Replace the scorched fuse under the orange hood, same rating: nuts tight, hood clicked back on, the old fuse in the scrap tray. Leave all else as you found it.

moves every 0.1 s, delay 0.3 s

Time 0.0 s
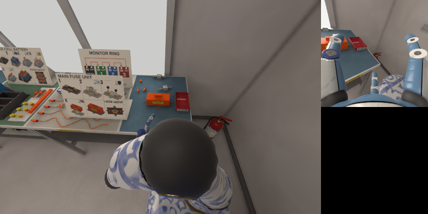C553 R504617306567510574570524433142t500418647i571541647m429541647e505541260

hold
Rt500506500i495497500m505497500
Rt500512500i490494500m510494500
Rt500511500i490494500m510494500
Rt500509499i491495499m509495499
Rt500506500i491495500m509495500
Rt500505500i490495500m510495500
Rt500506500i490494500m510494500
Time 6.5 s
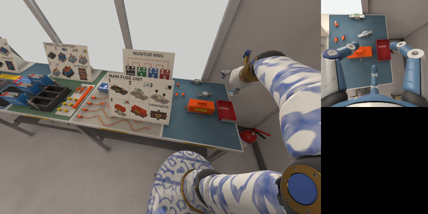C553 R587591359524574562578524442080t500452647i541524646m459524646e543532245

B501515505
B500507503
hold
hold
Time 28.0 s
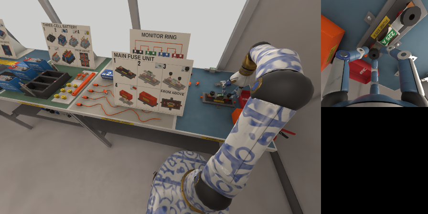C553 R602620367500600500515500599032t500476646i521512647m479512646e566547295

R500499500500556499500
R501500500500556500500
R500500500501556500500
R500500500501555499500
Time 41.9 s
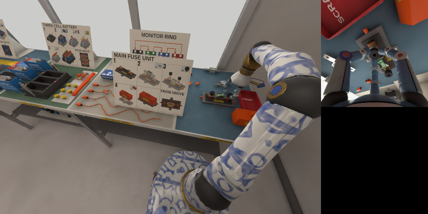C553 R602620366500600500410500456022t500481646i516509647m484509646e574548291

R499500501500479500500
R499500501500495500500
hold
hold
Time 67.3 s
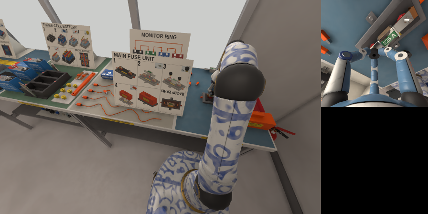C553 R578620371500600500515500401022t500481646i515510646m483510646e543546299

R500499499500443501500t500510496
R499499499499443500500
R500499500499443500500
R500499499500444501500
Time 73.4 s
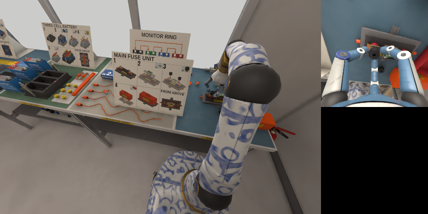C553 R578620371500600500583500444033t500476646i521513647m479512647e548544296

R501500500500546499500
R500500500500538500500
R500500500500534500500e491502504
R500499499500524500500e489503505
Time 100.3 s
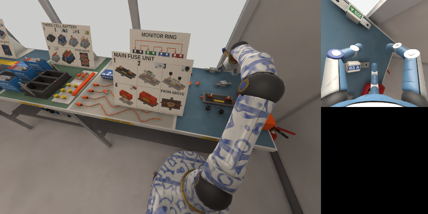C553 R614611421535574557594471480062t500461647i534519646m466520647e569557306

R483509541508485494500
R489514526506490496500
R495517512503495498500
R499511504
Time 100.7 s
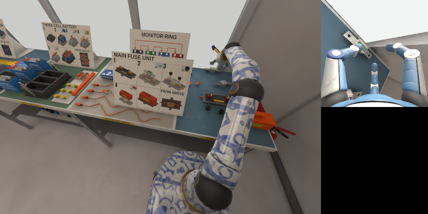C553 R604612443522565572593464504062t500461647i534519646m466520647e572571317

hold
hold
hold
R501510499
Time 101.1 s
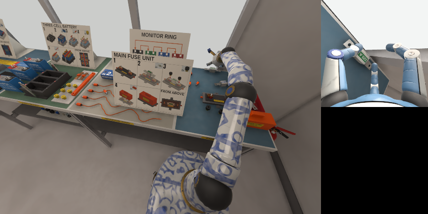C553 R602617448519562576592461509062t500461647i534519646m466520647e573577321

R502520499501499500500
R503521500
R502516500500499500500
R501509499
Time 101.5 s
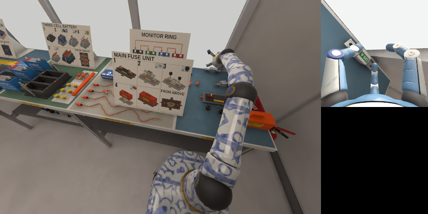C553 R603620448519562576592461509062t500461647i534519646m466520647e573577321

hold
hold
hold
Rt500506500i496498500m505497500
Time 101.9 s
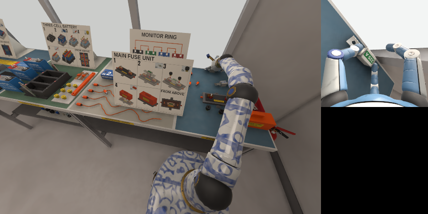C553 R603625448518561577592461510062t500461647i534519646m466520647e575578321

Rt500511500i491495500m510494500
Rt500512500i490495500m510494500
Rt500501500i494497501m501499500
Rt500503498i498499499m505495497
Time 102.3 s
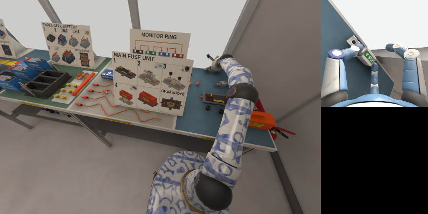C553 R603625448518561577592461510057t500464647i532518646m468519647e575578321

Rt500507497i495497497m511491495
Rt500511496i491495495m515490494
Rm513491495
Rt500514496i494496498m513489495
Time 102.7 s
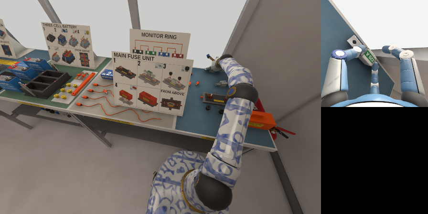C553 R603626448518561577591461510048t500467647i525514646m471518647e575578321

Rm511487495
Rm510486495
hold
Rt500512496m510484495
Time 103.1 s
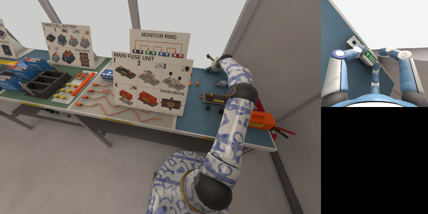C553 R603626448518561577591461510039t500469646i516509642m475520646e575578321

hold
hold
R500498500
hold
hold
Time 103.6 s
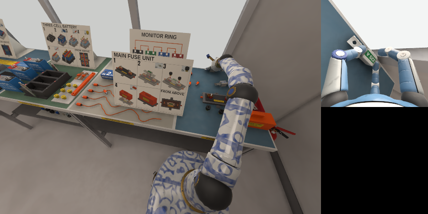C553 R603625448518561577591461510038t500469646i515509642m474519646e575578321

Rm510484495
hold
R500497500
R500488500
R499476498
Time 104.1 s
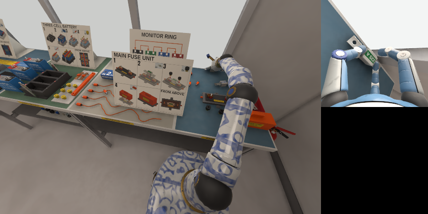C553 R603625448518561577591461510038t500469646i515509642m474519646e575578321

R498467491
R497465483
R495476469500499500500
R493490457
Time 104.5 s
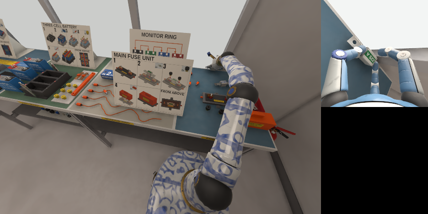C553 R603620448518561577591461510038t500469646i515509642m473518647e574577320

R492497451
R491500450e498464457
R492500450499499501500e497469458
R492500450m511484494e494473460
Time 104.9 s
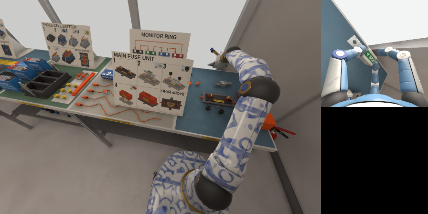C553 R601610436518561578591460510038t500469646i515509642m473518647e574561308

R491500451
R491500451
R491500451499499500500
R492500451
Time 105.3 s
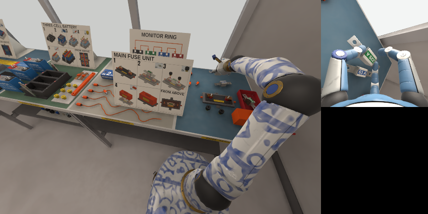C553 R598610414517560578591460511038t500469646i515509642m472518647e571546289

R493500456499499501500
R493499461
R493500463
R494500464499499500500
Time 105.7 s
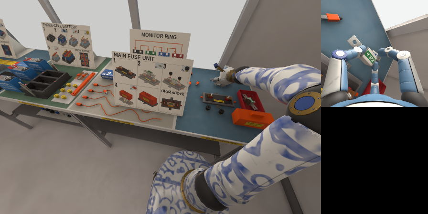C553 R594610392517560578591460511039t500469646i515509642m472518647e566538272

R495502468
R497508480
R498510492500499501500
R499506499
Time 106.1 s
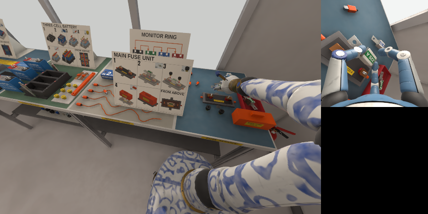C553 R591610375516561578591460512039t500469646i515509642m472518647e563535257

hold
hold
hold
R501500499
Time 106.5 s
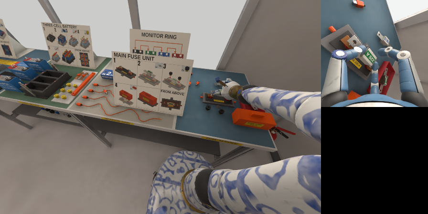C553 R590614370515561578591460513039t500469646i515509642m472518647e564535253

R501502499499501501500m511483494
R502504499499501502500
R502505500499501501500
R501505500
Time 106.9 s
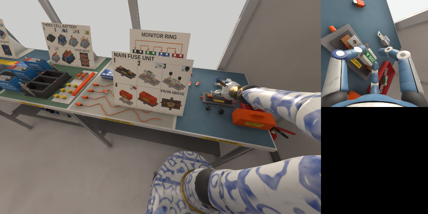C553 R590614370515562577591461513039t500469646i515509642m472518647e564535253

R499505500
R500505499
R500505500
R500505500
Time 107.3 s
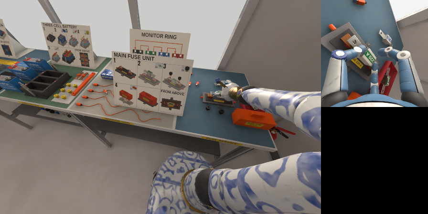C553 R591617370515563576592462513039t500469646i515509642m471517647e565535254

R500505500
R500505500
R500505500
R500504499
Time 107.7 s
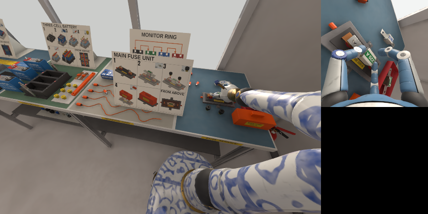C553 R591619370515563576592462513039t500469646i515509642m471517647e565535255

hold
hold
hold
R500500500t500506498m506493497
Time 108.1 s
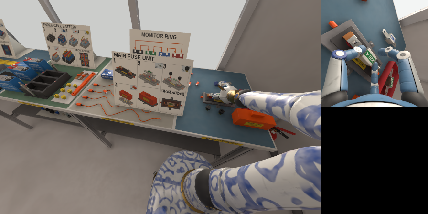C553 R591621370515563577592462513039t500468646i515509642m472517647e566535257

Rt500501500m501500500
Rt500499500i501501500m499500500
Rt500498500i502501500m498500500
Rt500498500i503502500m498500500
Rt500497500m497500500
Rt500493500i512507503m494503500
R500499500t500492500i514508504m494502500
R500493500500499499500t500492500i513508504m494502500
R499486499498497497500t500493500i508505502m495501500
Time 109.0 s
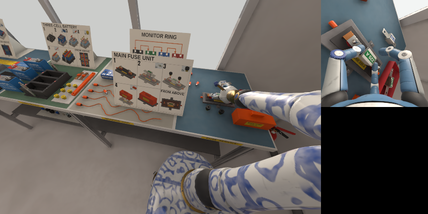C553 R591621370515563576592462513044t500466647i518510642m469519647e566535257

R495482496492490491500t500499500m499500500
R491483493486483484500t500503500i502501500m502499500
R488489490482478482500t500504500m503499500
R486496489479476482500
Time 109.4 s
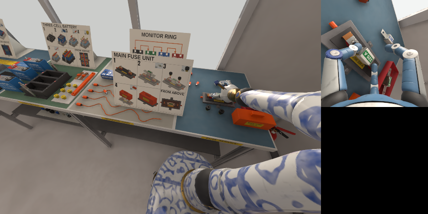C553 R591618370515563576591460515065t500457646i531518646m464521647e565535255

R486499489479474484500
R485499489478472485500
R486499488479471487500i501500500
R485499488480471489500
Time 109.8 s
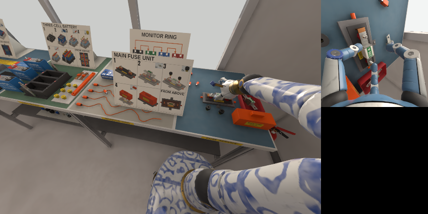C553 R586614365512577563569448551063t500460646i533519646m465520647e563534252

R485500488480470491500
R485500489480468492500
R486500489480468494500
R485501489480467496500
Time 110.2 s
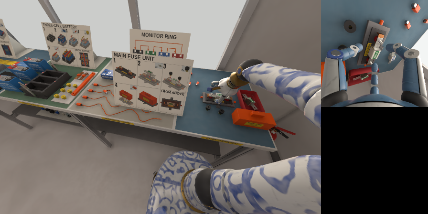C553 R579613359507591541529459586063t500460646i534519646m466520647e570536255

R485505490482465498500
R487510491484464500500
R492514494490470500500
R496515497495478500500e517513512
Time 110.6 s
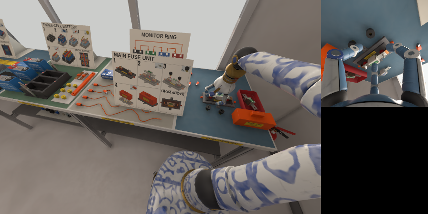C553 R573614353503599516480485597063t500460646i534519646m466520647e579541263

R498510498498488500500
hold
hold
hold
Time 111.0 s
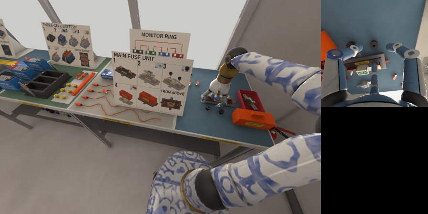C553 R569619350500600501440499580063t500460646i534519646m466520647e587547271

R500511500t500503500i498499500m503498500
R500522499t500508500i493497500m507496500
R501523499t500501500i498500500m502499500
R501518499t500505499i493497499m507496498
